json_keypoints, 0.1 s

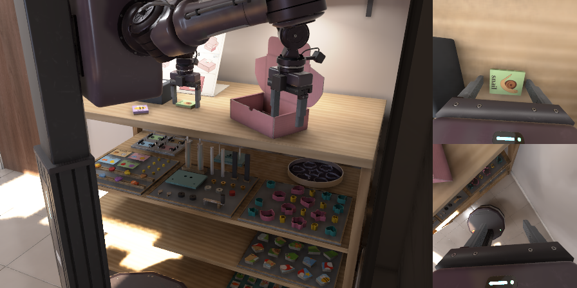R 381 -291 152, 0 0 -100, 0 -100 0, 79. L 434 325 15, 0 0 -100, 47 -88 0, 94. Base. Camera -309 -1004 506, 51 76 -40, 83 -55 0
{"right": {"points": [381.6, -291.1, 272.1, 381.1, -241.3, 152.2, 381.6, -340.5, 152.0]}, "left": {"points": [433.7, 324.8, 134.7, 461.1, 275.0, 14.6, 407.4, 375.7, 14.8]}, "base": [0.0, 0.0, 0.000]}

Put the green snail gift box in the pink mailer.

{"right": {"points": [381.8, -291.1, 271.8, 381.3, -241.3, 151.9, 381.8, -340.5, 151.7]}, "left": {"points": [433.4, 324.6, 133.9, 459.6, 277.0, 13.8, 408.2, 373.3, 14.0]}, "base": [0.1, -0.1, 0.000]}
